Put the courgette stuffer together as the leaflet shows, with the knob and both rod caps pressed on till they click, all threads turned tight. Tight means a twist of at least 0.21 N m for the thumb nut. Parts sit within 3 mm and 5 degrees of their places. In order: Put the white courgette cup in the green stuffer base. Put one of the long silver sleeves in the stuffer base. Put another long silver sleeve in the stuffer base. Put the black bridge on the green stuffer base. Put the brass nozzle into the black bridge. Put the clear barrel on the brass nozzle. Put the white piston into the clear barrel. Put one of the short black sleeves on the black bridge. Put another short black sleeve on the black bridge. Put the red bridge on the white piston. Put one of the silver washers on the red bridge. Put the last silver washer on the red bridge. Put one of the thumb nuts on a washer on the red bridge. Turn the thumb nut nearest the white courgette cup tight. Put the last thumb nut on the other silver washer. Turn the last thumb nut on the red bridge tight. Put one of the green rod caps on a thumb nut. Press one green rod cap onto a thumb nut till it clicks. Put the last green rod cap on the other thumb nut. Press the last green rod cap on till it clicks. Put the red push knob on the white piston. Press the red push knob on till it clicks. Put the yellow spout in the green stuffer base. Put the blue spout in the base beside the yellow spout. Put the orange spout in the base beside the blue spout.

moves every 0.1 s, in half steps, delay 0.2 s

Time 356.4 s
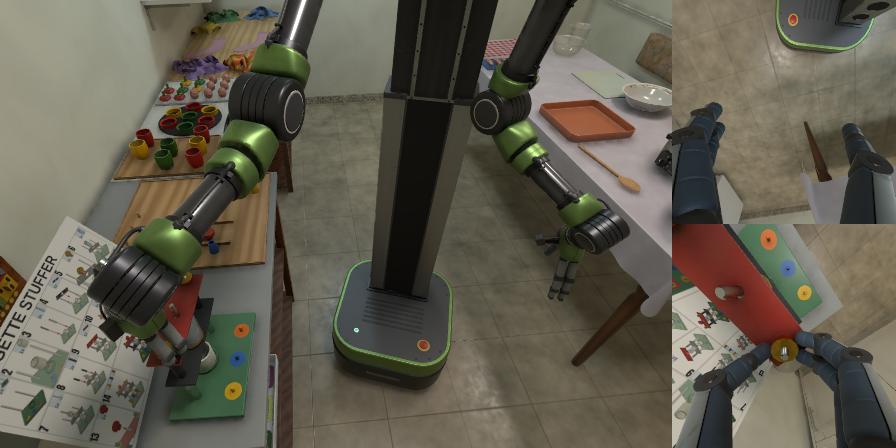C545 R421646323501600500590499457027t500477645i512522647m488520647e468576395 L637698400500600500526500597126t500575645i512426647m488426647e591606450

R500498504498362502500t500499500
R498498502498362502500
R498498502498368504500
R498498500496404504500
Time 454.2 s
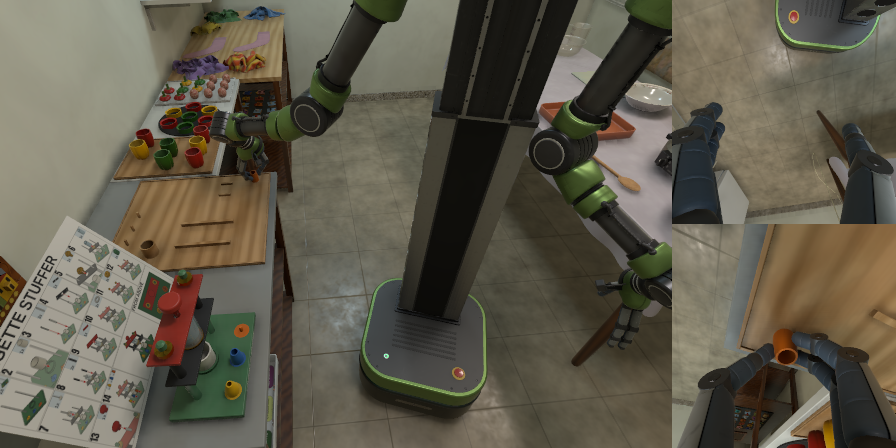C545 R422692507490599514417500444016t500483644i512517646m488515647e485607453 L664706372500600500526500597126t500575645i512426647m488426647e619615421

R515450395500462500500
R516456373500456500500
R517464363498452500500
R517470359498452500500
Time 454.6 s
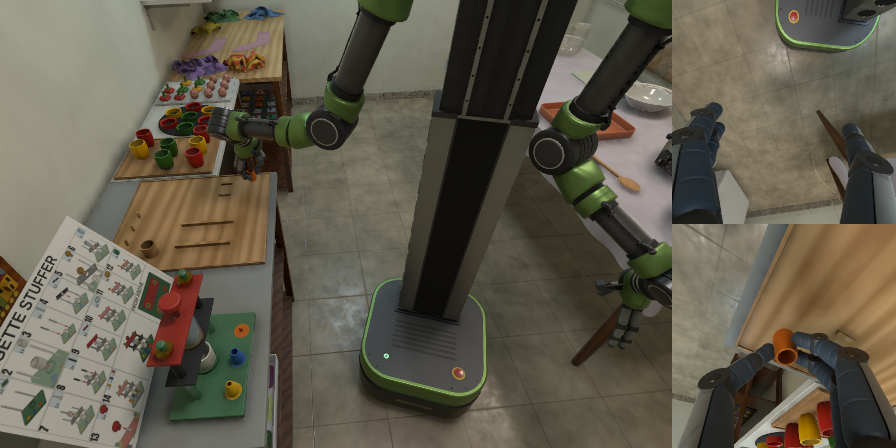C545 R423684496488599513427500432016t500483644i512517646m488515647e493611446 L664706372500600500526500597126t500575645i512426647m488426647e619615421

R517476359498452500500
R517478359498452500500t500506499m500492497
R517480359498452500500
R517482359498452500500
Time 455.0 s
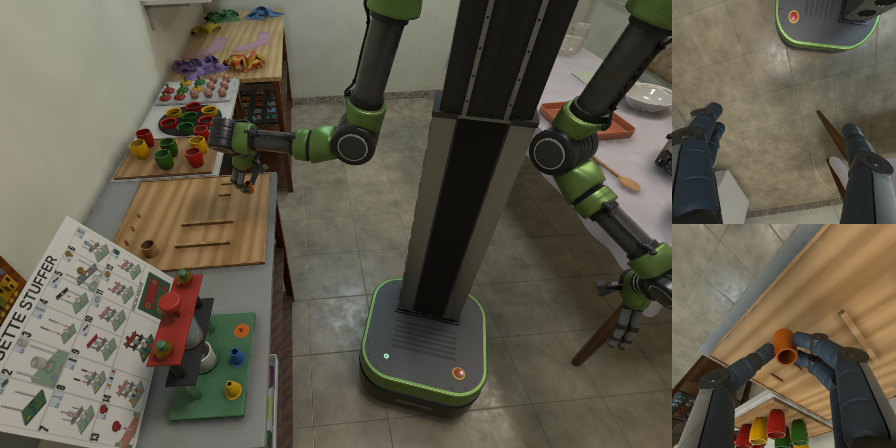C545 R426680473486599509447500415016t500483644i512517646m488515647e507615437 L664706372500600500526500597126t500575645i512426647m488426647e619615421

R517484359498454498500
R515486359496454498500
R515488359496452500500
R515488359496452500500
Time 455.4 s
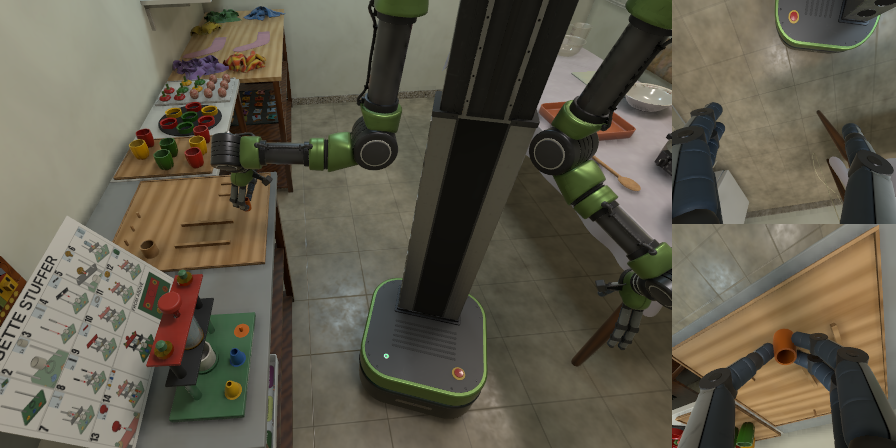C545 R428677450485599505472500404016t500482645i512517646m488515647e517617433 L664706372500600500526500597126t500575645i512426647m488426647e619615421

R515490359498452500500
R515490359498452500500
R515492359498452500500
R515494357496452500500
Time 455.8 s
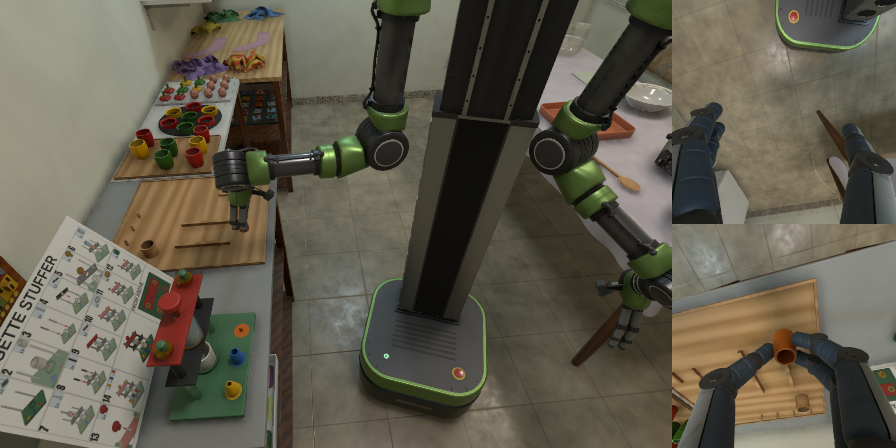C545 R430675426485599500498500400016t500482645i512517646m488515647e521617433 L664706372500600500526500597126t500575645i512426647m488426647e619615421

R513494357496452498500
R513496357496452498500
R513498357496452500500
R515502359498454500500
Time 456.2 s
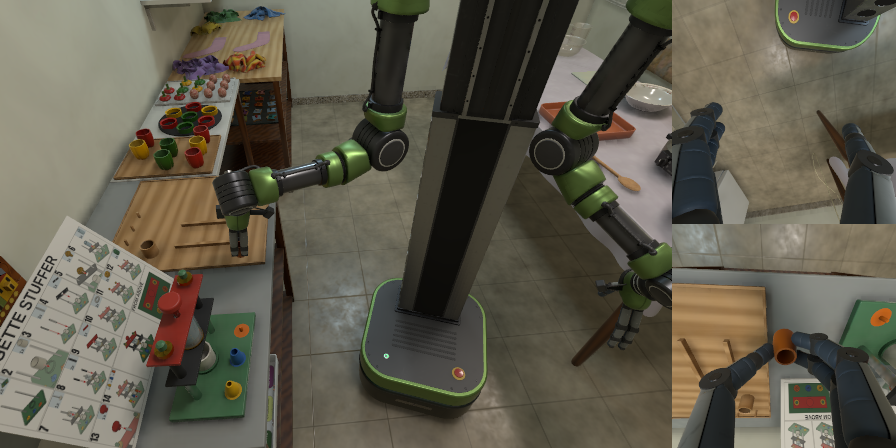C545 R433674403486599495525499403016t500482645i512517646m488515647e520617432 L664706372500600500526500597126t500575645i512426647m488426647e619615421

R515504359498454500500
R515510361498454498500
R514518371496454498500
R513528387496458500500
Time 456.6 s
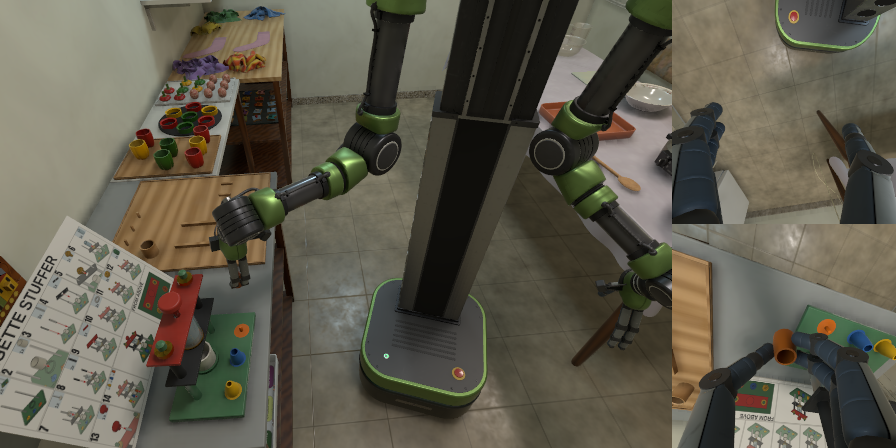C545 R435674379488599491549498413016t500482645i512517646m488515647e515616427 L664706371500600500526500597126t500575645i512426647m488426647e619615421

R509536420498470500500t500507497
R507540456498482500500
R503530482
R502516496498496500500
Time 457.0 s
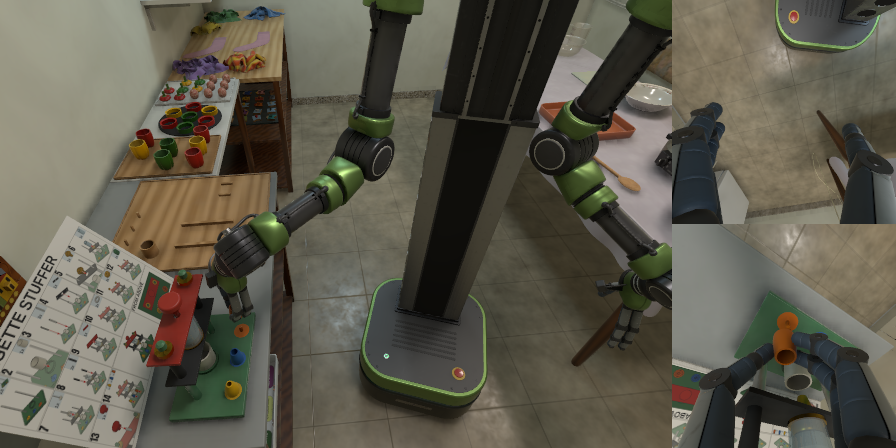C545 R436679362491599488567497426016t500483645i512517646m488515647e511615420 L664706371500600500526500597126t500575645i512426647m488426647e619615421

hold
hold
hold
R500508502500500494500
R500516502503500490500
